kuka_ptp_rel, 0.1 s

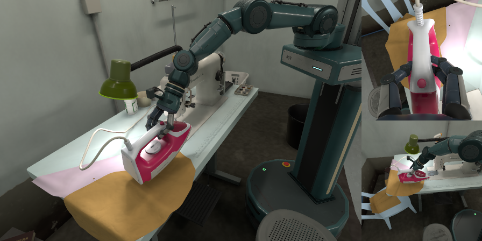R joints -33 30 72 55 45 24 26, 741 174 149, 54 32 -78, 50 -87 -1, 24, tips 0 -20 121, 10 21 123, -10 16 122. Torso joints 738. Camera 762 733 512, -15 -85 -51, -97 22 -7

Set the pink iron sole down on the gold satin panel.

PTP_REL {A1 0.10, A2 -0.06, A3 0.22, A4 -0.25, A5 -0.05, A6 0.04, A7 0.03}
GRIP(8.6)
SET_thumb({thumb_x 0.0, thumb_y -0.4, thumb_z 1.1})
SET_index({index_x 0.0, index_y -2.0, index_z -0.3})
